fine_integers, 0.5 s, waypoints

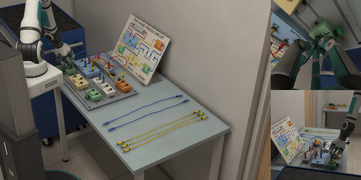R 478 301 94, 39 -3 -92, 29 95 9, 7, tips 0 -12 147, 11 -4 147, 7 10 148, -6 9 147, -10 -4 147. Base. Camera -770 -1561 1346, 58 59 -55, 71 -70 0
47845,30062,9374,4313,27104,389,732,0,-1195,14738,1122,-366,14740,750,968,14764,-623,879,14654,-1009,-419,14652,0,0,0

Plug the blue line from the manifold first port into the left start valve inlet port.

47795,29999,9691,4320,27231,324,0,0,-972,14696,952,-318,14653,623,805,14670,-236,-684,13789,-206,854,13972,11,-17,-3
